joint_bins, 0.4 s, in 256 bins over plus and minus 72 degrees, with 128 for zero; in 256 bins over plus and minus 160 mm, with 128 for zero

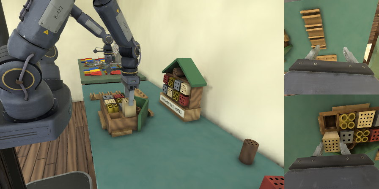R joints -12 36 4 110 -31 44 39, 422 -119 919, 0 0 -100, -1 100 0, 50. L joints 37 25 18 100 -33 53 -12, 425 393 938, 0 0 -100, 18 98 0, 80. Torso joints 542. Base. Camera 223 -758 1201, 36 87 -35, 93 -36 4

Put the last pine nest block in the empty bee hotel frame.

128 136 124 129 124 119 131 92 128 128 128 128 128 128 128 186 128 128 128 128
